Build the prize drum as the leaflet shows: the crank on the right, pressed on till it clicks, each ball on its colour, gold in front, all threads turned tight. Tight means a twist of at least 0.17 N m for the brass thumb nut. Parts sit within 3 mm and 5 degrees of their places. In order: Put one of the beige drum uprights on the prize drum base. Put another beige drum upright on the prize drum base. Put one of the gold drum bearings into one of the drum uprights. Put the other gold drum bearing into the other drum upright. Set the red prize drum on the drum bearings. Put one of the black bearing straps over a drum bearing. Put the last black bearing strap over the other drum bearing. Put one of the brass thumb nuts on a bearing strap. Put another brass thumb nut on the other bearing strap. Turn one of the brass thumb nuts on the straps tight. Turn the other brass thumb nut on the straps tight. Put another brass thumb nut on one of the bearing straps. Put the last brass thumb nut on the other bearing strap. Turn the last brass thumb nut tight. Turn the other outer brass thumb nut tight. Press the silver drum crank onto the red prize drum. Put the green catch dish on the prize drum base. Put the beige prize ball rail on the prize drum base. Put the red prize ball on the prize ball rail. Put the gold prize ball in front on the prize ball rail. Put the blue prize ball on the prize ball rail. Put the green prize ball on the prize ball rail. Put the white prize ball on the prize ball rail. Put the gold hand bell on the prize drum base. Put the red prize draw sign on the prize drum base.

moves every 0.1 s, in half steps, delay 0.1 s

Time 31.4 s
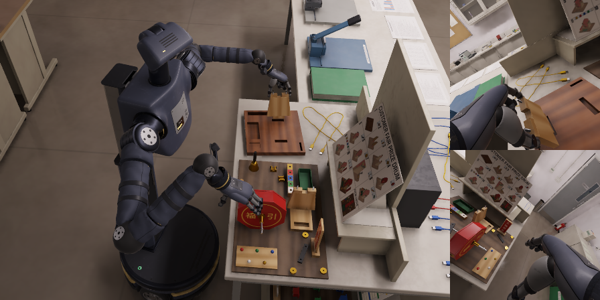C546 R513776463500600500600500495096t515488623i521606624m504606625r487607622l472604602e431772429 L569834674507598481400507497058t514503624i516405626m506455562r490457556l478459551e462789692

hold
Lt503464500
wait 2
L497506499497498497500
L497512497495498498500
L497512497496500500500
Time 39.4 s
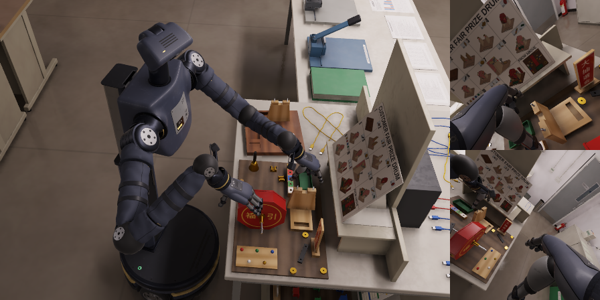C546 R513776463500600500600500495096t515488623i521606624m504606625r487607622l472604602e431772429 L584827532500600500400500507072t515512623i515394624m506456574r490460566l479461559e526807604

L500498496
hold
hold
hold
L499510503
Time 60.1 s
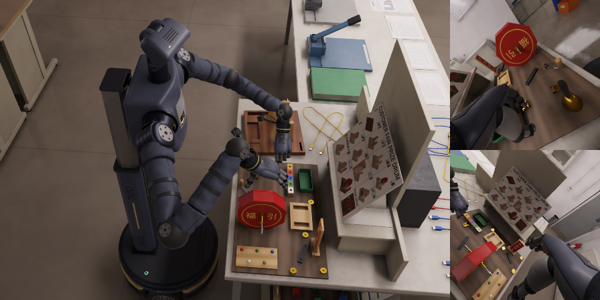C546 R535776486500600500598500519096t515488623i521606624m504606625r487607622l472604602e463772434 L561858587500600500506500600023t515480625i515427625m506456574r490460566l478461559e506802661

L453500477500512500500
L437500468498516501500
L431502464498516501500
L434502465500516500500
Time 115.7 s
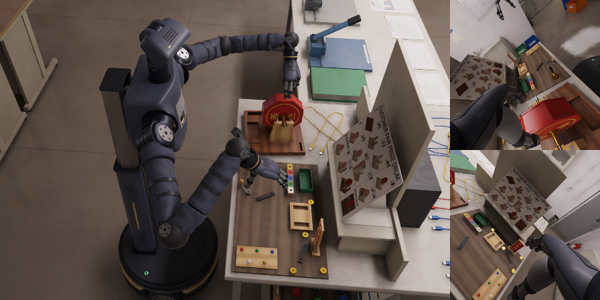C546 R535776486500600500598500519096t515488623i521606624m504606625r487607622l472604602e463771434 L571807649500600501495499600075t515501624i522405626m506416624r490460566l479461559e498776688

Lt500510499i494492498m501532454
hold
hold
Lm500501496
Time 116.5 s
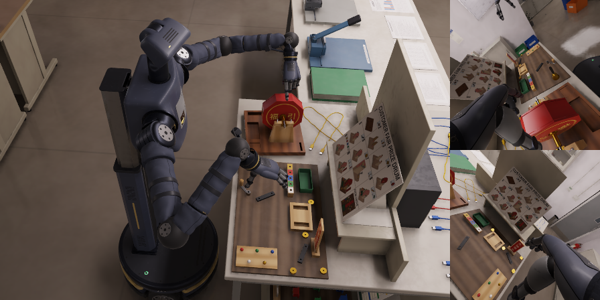C546 R535776487500600500598500519096t515488623i521606624m504606625r487607622l472604602e463771434 L570807647500600501495499600063t515507624i515400625m506457574r490460566l479461559e498776688

L479502425500498500500t500487500i500513500
L475512409500496500500t500486500i500513500
L475524405500492500500t500486500i500512500
L477538404498490501500t500487500i500513500
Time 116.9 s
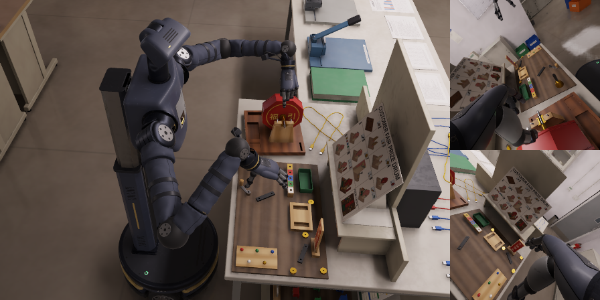C546 R534776486500600500598500519096t515488623i521606624m504606625r487607622l472604602e463771434 L566809630500600501493499600036t515488624i515417625m506457574r490460566l479461559e498779687

L480550407498486501500t500490500i500512500
L484558410498484501500t500497500i500505500
L486560409497484499500t501481495i502520495m500500498r500499498l500500498e508532476
L484560410497484499500t500498500i499503500m500499500r500499500l500500501
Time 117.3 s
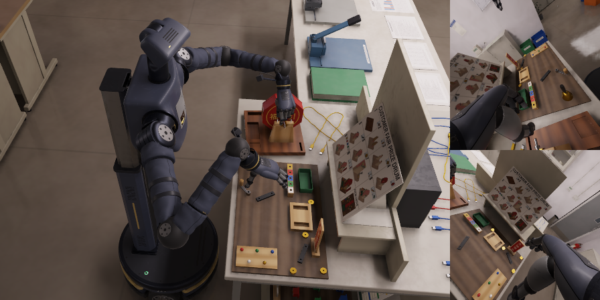C546 R535776486500600500598500519096t515488623i521606624m504606625r487607622l472604602e463771434 L562821610500600501482499598020t515477624i516428625m506457574r490460566l479461559e500786682

L484558410499484498500t501484496i501516496m500500499r500500499l500500499
L483560408499484498500t500507502i499492502m500500501r500500501l500500501
L484560410497484499500
L484560410497486499500t499510502r500500501
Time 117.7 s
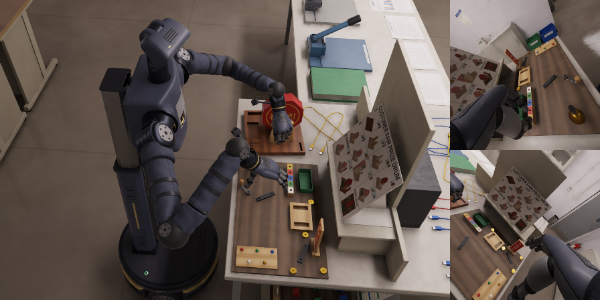C546 R535776486500600500598500519096t515488623i521606624m504606625r487607622l472604602e463772434 L558834589500600500470500595007t516469623i516437624m506457574r490460565l478461559e503794674

L484558410499488498500
L483556408499488498500
L484556406499490498500
L484556410500492500500
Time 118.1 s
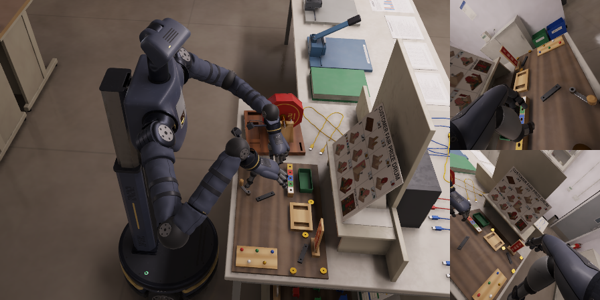C546 R535776486500600500598500519096t515488623i521606624m504606625r487607622l472604602e463772434 L555847569500600499461501592017t515476624i516431625m506456574r490460566l478461559e505804661

L485552414500492500500
L486542428499494498500
L490530450499496498500
L496516472
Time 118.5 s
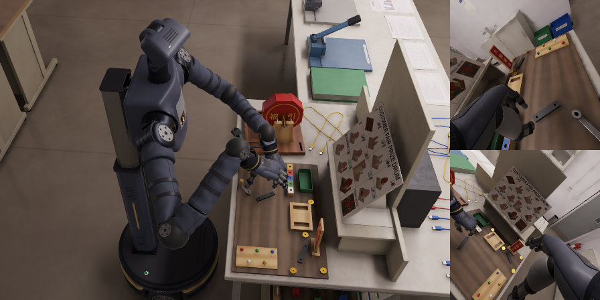C546 R535776486500600500598500519096t515488623i521606624m504606625r487607622l472604602e463772434 L552857552500600499457501590017t515476624i516431625m506456574r490460566l478461559e506812646

L498506490
L500502500
hold
hold
L499510503500498500500
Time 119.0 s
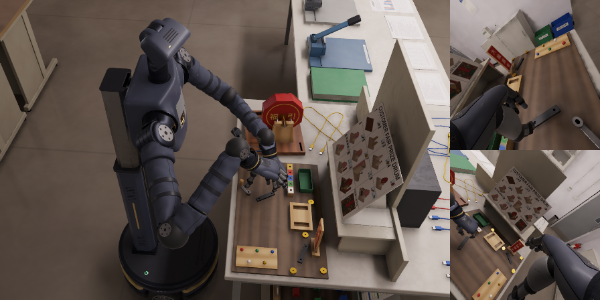C546 R535776486500600500598500519096t515488623i521606624m504606625r487607622l472604602e463772434 L552859549501600499456501590017t515476624i516431625m506456574r490460566l478461559e505813642

L499522503
L497536503
L498544501497500499500
L499546503
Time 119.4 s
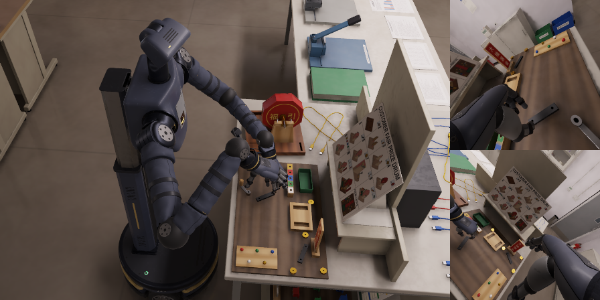C546 R535776486500600500598500519096t515488623i521606624m504606625r487607622l472604602e463772434 L552863550501600499455501589017t515476624i516431625m506456574r490460566l478461559e504814642

L498538501500498500500
L498524501
L498514501
hold
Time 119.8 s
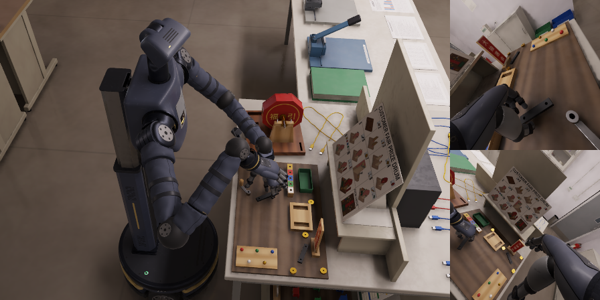C546 R535776486500600500598500519096t515488623i521606624m504606625r487607622l472604602e463772434 L551872550501600498455502589017t515476624i516431625m506456574r490460566l478461559e501817641

L500502500
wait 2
Lt500496500i499503500
Li499504500
Lt500495500
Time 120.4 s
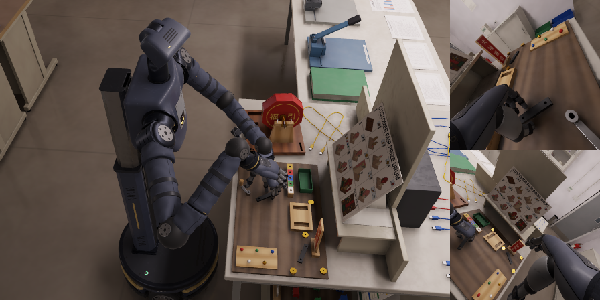C546 R534776486500600500598500519096t515488623i521606624m504606625r487607622l472604602e463772434 L551872550501600498455502589016t515476624i515432625m506457574r490460566l478461559e501817641

Lt500495500i500505500
Li500505500
Lt500495500
Lt500495500i500505500
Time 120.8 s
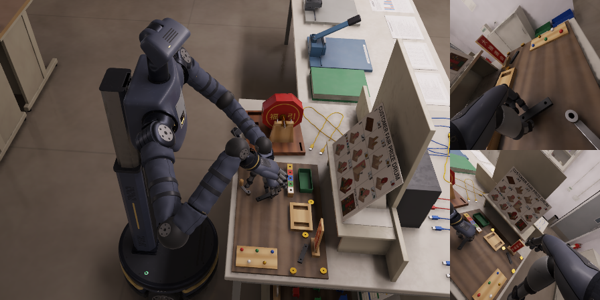C546 R534776486500600500598500519096t515488623i521606624m504606625r487607622l472604602e463772434 L551872550501600498455502589010t515472625i515437625m506457574r490460566l478461559e501817641

Lt500495500i500505500
Lt501494500i501505500
Lt501495499i501503499
Lt501491497i501507497m500500498r500500498l501499498
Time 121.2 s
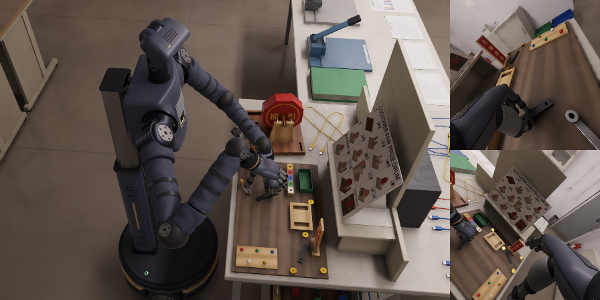C546 R534776486500600500598500519096t515488623i521606624m504606625r487607622l472604602e463772434 L551872550501600498455502589007t515470625i516440626m506457574r490460566l478461559e501817641

Lm500500497r500500497
Lt501489497i501508498m500500497l501500497
Lm500500497r500500497l500500498
Lm500500497r500500497l500500498
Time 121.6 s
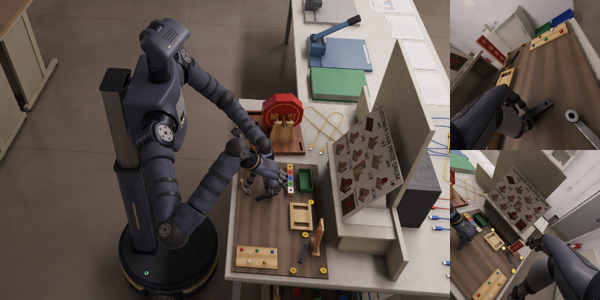C546 R534776486500600500598500519096t515488623i521606624m504606625r487607622l472604602e463772434 L551872550501600498455502589006t515469624i516441625m506456571r490460563l479460557e501817641

Lt501490498m500500497r500500497l500500498
hold
Lm500500497r500499497l500499498
L501496502
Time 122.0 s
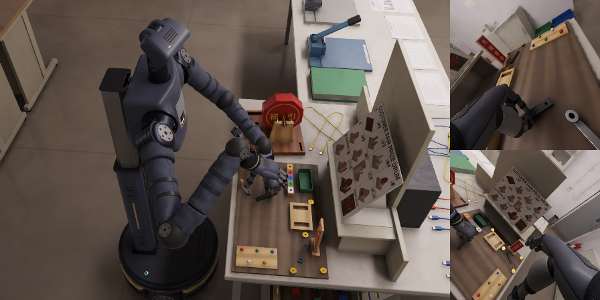C546 R534776486500600500598500519096t515488623i521606624m504606625r487607622l472604602e463772434 L551872550501600498455502589006t515469625i516441626m506456568r490460560l479460555e501817641

L501486502
L501464502i501509497m500499498r499499499l500499499
L501440508
L505424526499502498500
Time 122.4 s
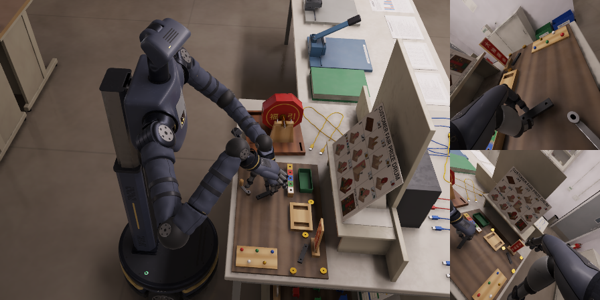C546 R535776486500600500598500519096t515488623i521606624m504606625r487607622l472604602e463772434 L551867550501600498455502589006t515469625i516440626m506455565r490459558l478459553e502816642

L508420544499504498500e520464548
L510424562502506499500
L516428577502506499500
L517432586499506498500
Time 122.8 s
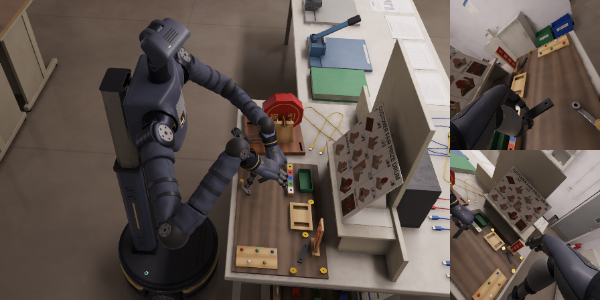C546 R535776486500600500598500519096t515488623i521606624m504606625r487607622l472604602e463772434 L553850561503600499457502590006t515469625i516441626m506455565r490458558l478458553e505809652

L515434586499506498500
L517432586501508497500
L517432586501508497500
L517432586501506497500
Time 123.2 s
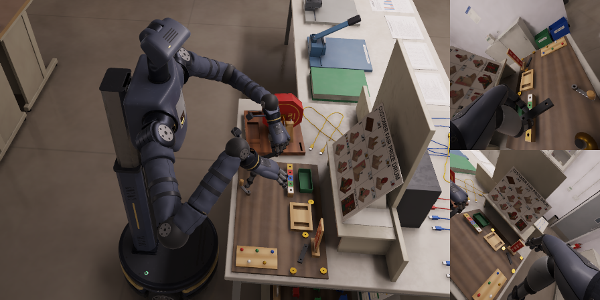C546 R535776486500600500598500519096t515488623i521606624m504606625r487607622l472604602e463772434 L557835580505600498462503593006t515469625i516441626m506455565r490458558l478458553e504800667

L517434586502506499500
L517434586501506497500
L517434586501506497500
L517434586499508498500
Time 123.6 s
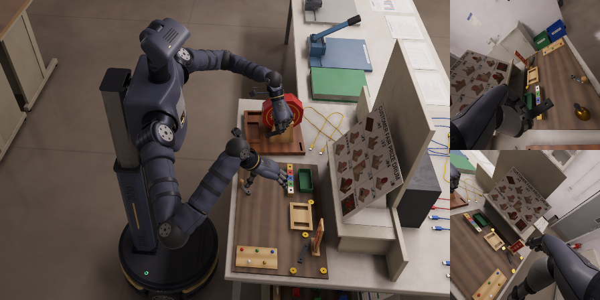C546 R535776486500600500598500519096t515488623i521606624m504606625r487607622l472604602e463772434 L561820599508600499466504594006t515469625i516441626m506455565r490458558l478458553e500789680

L516440588499508498500
L513452593501510497500
L511464598502512495500
L507478604500514494500
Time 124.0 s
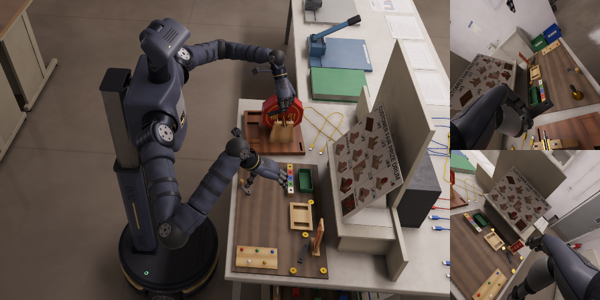C546 R535776486500600500598500519096t515488623i521606624m504606625r487607622l472604602e463772434 L564808620510599498474504596006t515469625i516441626m506455565r490458558l478458553e495781688

L504490607500516494500
L502494610501518491500
L502496610501518491500
L505500605502516493500
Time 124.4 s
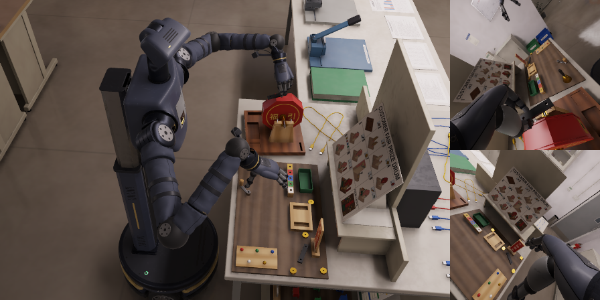C546 R535776487500600500598500519096t515488623i521606624m504606625r487607622l472604602e463772434 L565805644516599497486506599006t515469625i516441626m506455565r490458558l478458553e486776695

L506508598502516493500
L513530581500512494500e499498503
L522554558500508496500e511508494
L528574535
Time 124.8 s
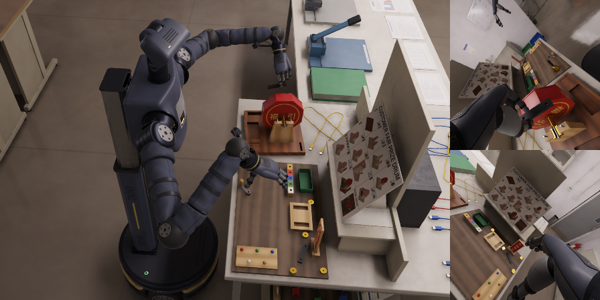C546 R534776487500600500598500519096t515488623i521606624m504606625r487607622l472604602e463772434 L567809663521598494496507600006t515469625i516441626m506455565r490458558l478458553e483774698

L530582517
L522568507
L515544505
L508520504
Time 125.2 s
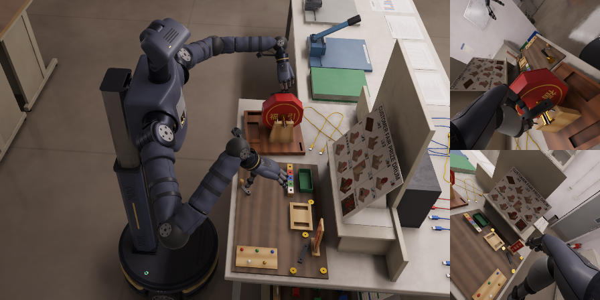C546 R535776486500600500598500519096t515488623i521606624m504606625r487607622l472604602e463772434 L572825667521598494498506600006t515469625i516441626m506455565r490458558l478458553e487780694

hold
L499500498
hold
hold
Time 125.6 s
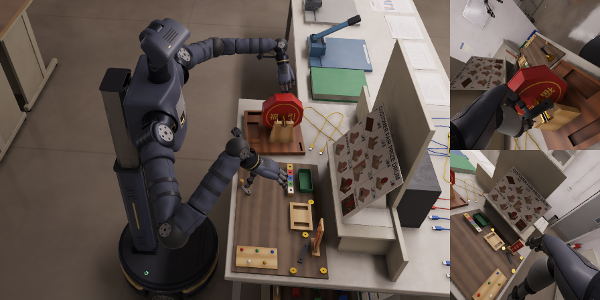C546 R535776486500600500598500519096t515488623i521606624m504606625r487607622l472604602e463772434 L573827667521598495498506600006t515469625i516441626m506455565r490458558l478458553e488781693

hold
L503504501500502506500
L506510500502504510500
L506512498
L502508499
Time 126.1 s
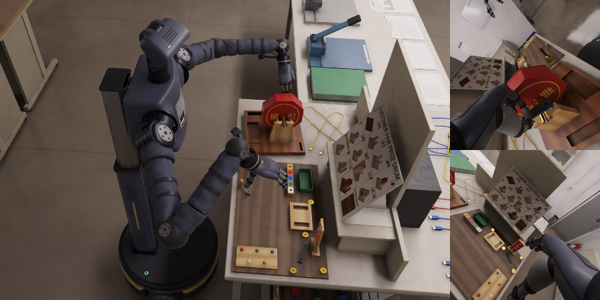C546 R534776487500600500598500519096t515488623i521606624m504606625r487607622l472604602e463772434 L573828667517598495499505600006t515469625i516441626m506455565r490458558l478458553e491781691

L498504501
L498502501
L500502500
hold
